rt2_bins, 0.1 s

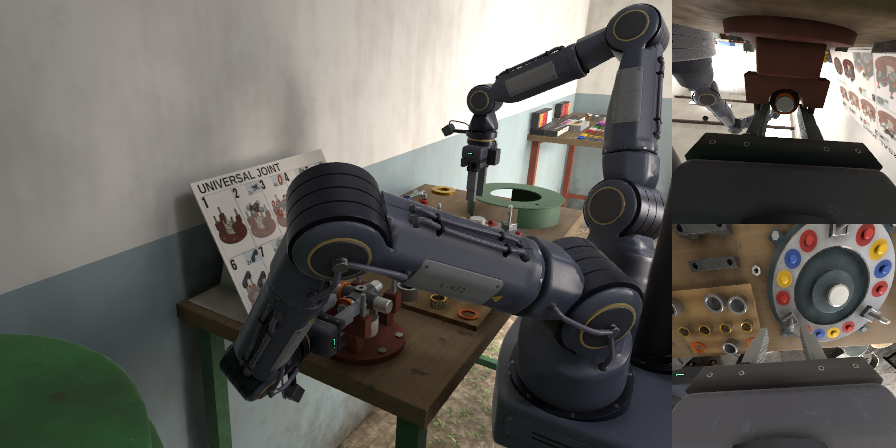R 395 -339 1027, 0 1 -100, 1 -100 -1, 46. L 420 190 947, 1 -100 -1, 100 1 0, 39. Base. Camera -25 840 1375, 54 -77 -34, -82 -58 1

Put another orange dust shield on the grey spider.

0 128 128 128 128 128 128 149 128 125 128 128 128 128 186 128 128 128
